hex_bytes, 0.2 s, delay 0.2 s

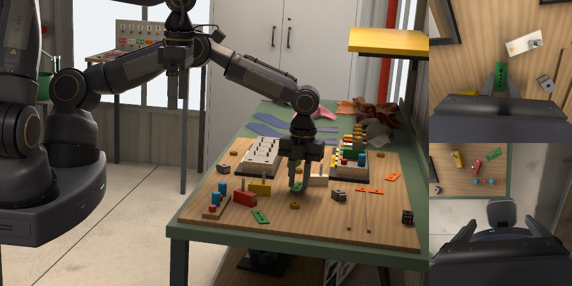R -70 277 1342, 0 100 0, -13 0 -99, 110. L 242 526 1515, -1 100 0, 93 1 -37, 25. Base. Camera 562, 1 27 96, 100 -4 0

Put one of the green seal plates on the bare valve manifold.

80080080080080080000092F7176F38097F09DCCFE800800800
